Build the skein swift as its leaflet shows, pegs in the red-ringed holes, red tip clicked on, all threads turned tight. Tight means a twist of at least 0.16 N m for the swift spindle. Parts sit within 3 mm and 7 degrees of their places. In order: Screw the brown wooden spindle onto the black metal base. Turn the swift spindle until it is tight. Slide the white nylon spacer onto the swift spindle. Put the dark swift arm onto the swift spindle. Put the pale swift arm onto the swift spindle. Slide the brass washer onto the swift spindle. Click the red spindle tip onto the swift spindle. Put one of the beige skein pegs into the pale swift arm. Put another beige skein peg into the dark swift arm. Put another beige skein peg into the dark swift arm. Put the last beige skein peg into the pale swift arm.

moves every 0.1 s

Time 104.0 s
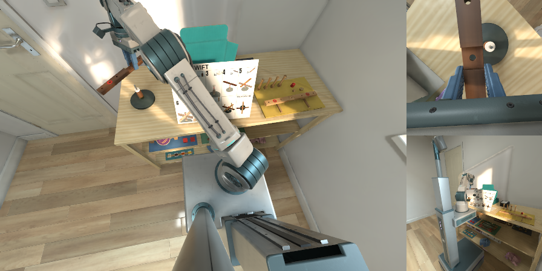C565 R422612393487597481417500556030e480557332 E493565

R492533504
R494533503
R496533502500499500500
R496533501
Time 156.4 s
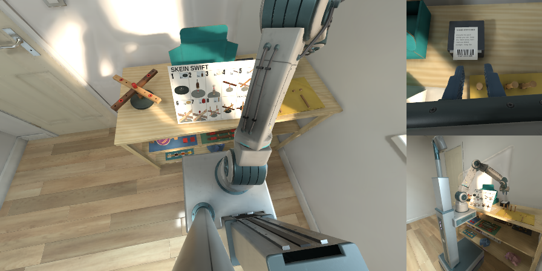C565 R592618414486576564598500522030e542528325 E493565

R505548496501501500500
R504548498
R503548498500501500500
R502543499
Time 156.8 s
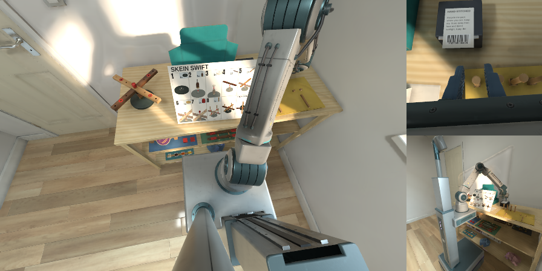C565 R593637413486576564598500521030e547534333 E493565

R501535500
R500521500
hold
hold
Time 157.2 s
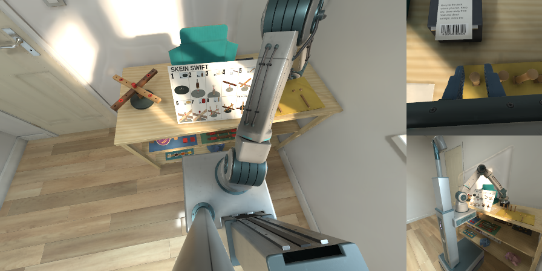C565 R593645413486576564598500521030e549539338 E493565

hold
hold
R500511500
R499522501e502513513
R499530501e503517517
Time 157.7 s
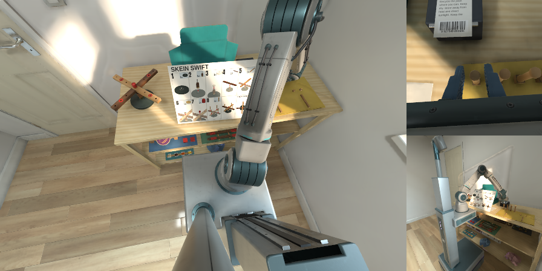C565 R593649413487576564598500521030e550541340 E493565

R499529501
R501524500
R501519500
R500510500
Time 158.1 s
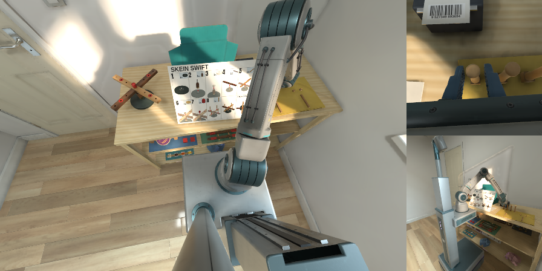C565 R593659413486576564598500521030e552547345 E493565

hold
R500500500
R500500500500500500470
hold
